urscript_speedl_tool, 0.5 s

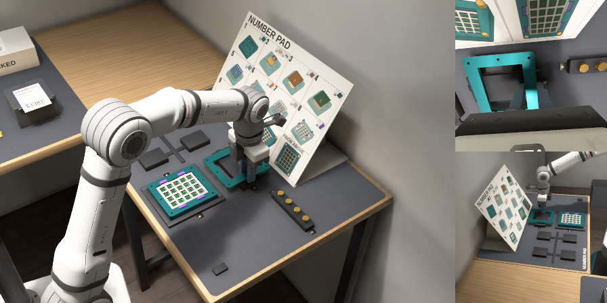R 52 956 927, 0 100 0, 56 0 -83, 22. Camera 985, 0 69 73, 100 0 0

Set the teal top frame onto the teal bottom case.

speedl(in_tool([-0.021, 0.000, -0.045, 0.00, 0.00, 0.00]), a=5)
rq_move(227)
